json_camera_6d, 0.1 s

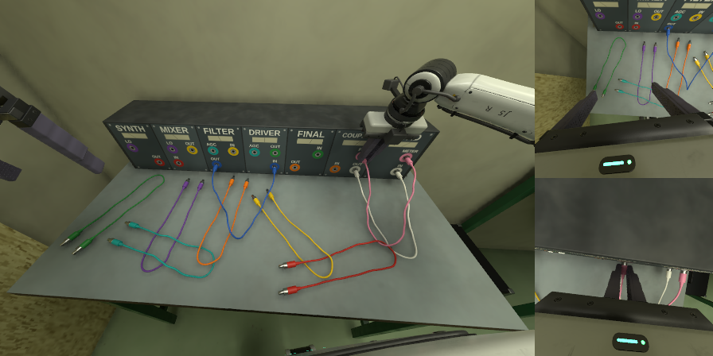R 310 -65 568, 2 46 89, 100 4 -4, 13. L -376 -17 312, -4 47 88, 99 -9 9, 128. Base. Head -8 45. Camera 469, 0 -71 -71
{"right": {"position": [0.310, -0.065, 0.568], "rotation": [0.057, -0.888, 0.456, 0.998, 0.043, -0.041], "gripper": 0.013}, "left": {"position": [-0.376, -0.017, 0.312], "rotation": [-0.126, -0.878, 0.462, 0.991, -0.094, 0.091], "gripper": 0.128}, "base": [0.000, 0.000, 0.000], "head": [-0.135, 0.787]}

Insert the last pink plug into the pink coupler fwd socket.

{"right": {"position": [0.310, -0.065, 0.568], "rotation": [0.057, -0.888, 0.457, 0.998, 0.043, -0.042], "gripper": 0.030}, "left": {"position": [-0.376, -0.017, 0.312], "rotation": [-0.126, -0.878, 0.462, 0.991, -0.094, 0.091], "gripper": 0.128}, "base": [0.000, 0.000, 0.000], "head": [-0.135, 0.787]}
